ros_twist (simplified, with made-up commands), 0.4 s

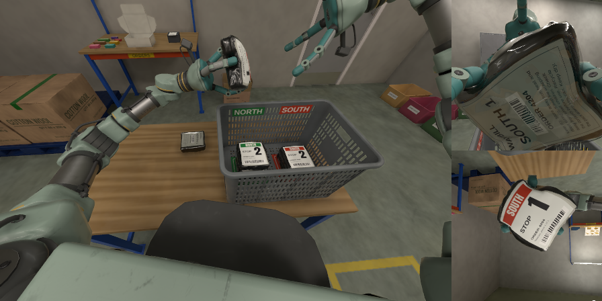R 561 -69 1203, 0 86 -50, -86 25 44, 142, tips 0 -96 138, 83 48 138, -83 48 138. L 551 42 1140, 0 -95 33, -86 17 49, 103, tips 0 63 147, 49 -29 146, -51 -29 147. Base. Camera 103 11 1312, 63 9 -77, 14 -99 0

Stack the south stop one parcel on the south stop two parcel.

right_twist: {linear: {x: 0.001, y: -0.002, z: 0.000}, angular: {x: 0.00, y: 0.00, z: 0.00}}
right_gripper: {position: 0.142}
right_thumb: {thumb_x: 0.000, thumb_y: 0.000, thumb_z: 0.000}
right_index: {index_x: 0.000, index_y: 0.000, index_z: 0.000}
right_middle: {middle_x: 0.000, middle_y: 0.000, middle_z: 0.000}
left_twist: {linear: {x: 0.032, y: -0.078, z: 0.034}, angular: {x: -0.32, y: -0.02, z: 0.01}}
left_gripper: {position: 0.088}
left_thumb: {thumb_x: 0.000, thumb_y: 0.000, thumb_z: 0.000}
left_index: {index_x: 0.000, index_y: 0.000, index_z: 0.000}
left_middle: {middle_x: 0.000, middle_y: 0.000, middle_z: 0.000}
cmd_vel: {linear: {x: 0.000, y: 0.000}, angular: {z: 0.000}}
